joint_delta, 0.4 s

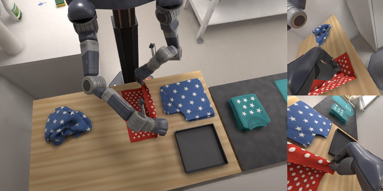R joints 1 68 -49 45 74 -76 -52, 598 48 956, -1 0 -100, 14 99 0, 0, tips 15 41 125, 21 52 126, 3 49 126, -13 47 122, -28 49 109. L joints 38 20 -64 127 50 -103 -31, 288 23 955, 0 0 -100, -8 100 0, 0, tips 13 -49 121, 21 -45 124, 5 -53 127, -13 -47 121, -28 -49 110. Torso joints 609. Base. Camera 781 -87 1852, -39 10 -92, 22 97 1

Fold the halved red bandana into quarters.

R464496502460495531489500t505543475i498477488m503487493r500500500l500500500 L556466496502496476443500t507470481i497519490m500517491r500500500l500500500 B500500500
